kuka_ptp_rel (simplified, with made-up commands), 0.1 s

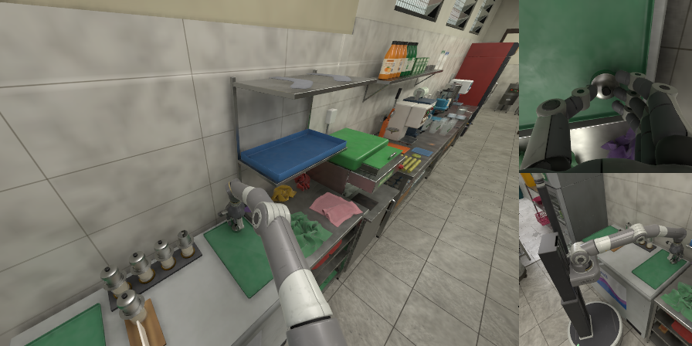R joints 0 76 22 42 -42 70 -22, 831 111 46, 9 3 -100, 94 32 9, 28, tips 0 -26 176, 30 24 178, 0 25 178, -30 24 178. Torso joints 871. Base. Camera 28 139 901, 83 -17 -54, -20 -98 0

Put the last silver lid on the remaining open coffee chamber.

GRIP(23.2)
SET_thumb({thumb_x 0.0, thumb_y 4.4, thumb_z 0.4})
SET_index({index_x 0.0, index_y -4.3, index_z -0.1})
SET_middle({middle_x 0.0, middle_y -3.7, middle_z 0.7})
SET_ring({ring_x 0.0, ring_y -4.3, ring_z -0.1})
